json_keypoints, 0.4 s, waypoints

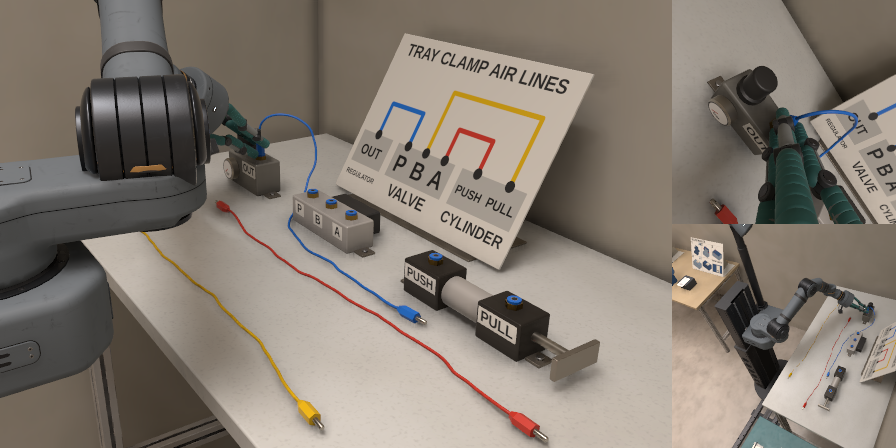R 578 461 940, 76 25 -60, 58 14 80, 16. Camera -9 -689 1334, 51 77 -39, 84 -55 0
{"arm": {"points": [486.2, 431.5, 1011.7, 567.3, 458.9, 925.9, 588.0, 463.8, 954.3]}}

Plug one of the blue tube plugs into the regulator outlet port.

{"arm": {"points": [486.4, 430.3, 1012.7, 562.9, 457.3, 921.1, 591.1, 463.8, 958.9]}}
